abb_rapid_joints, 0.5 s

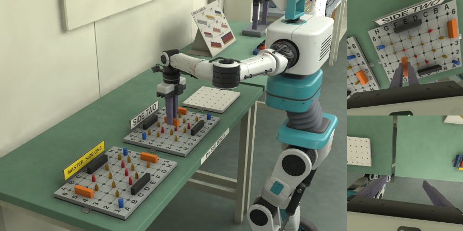R joints -17 109 43 102 114 -109 26, 360 -423 279, 0 0 -100, 0 -100 0, 128. L joints 112 79 -114 108 -87 86 22, 400 416 71, 0 -1 -100, -11 -99 1, 15. Torso joints 372. Base. Camera -422 1834 856, 45 -79 -42, -87 -50 -1
T_ROB_R: MoveAbsJ [-17.5,109.1,42.9,101.9,114.2,-108.7,26.0], vmax, fine, tool0;
T_ROB_R: g_MoveTo 128.0;
T_ROB_L: MoveAbsJ [111.9,78.7,-114.5,107.8,-86.6,85.5,21.8], vmax, fine, tool0;
T_ROB_L: g_MoveTo 14.8;
Set_torso [371.9];
Set_base [0.0,0.0,0.0];

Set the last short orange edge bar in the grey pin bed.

T_ROB_L: MoveAbsJ [110.1,85.7,-113.7,102.6,-89.2,86.2,19.7], vmax, fine, tool0;
T_ROB_L: g_MoveTo 0.0;
Set_base [-0.2,0.0,0.0];
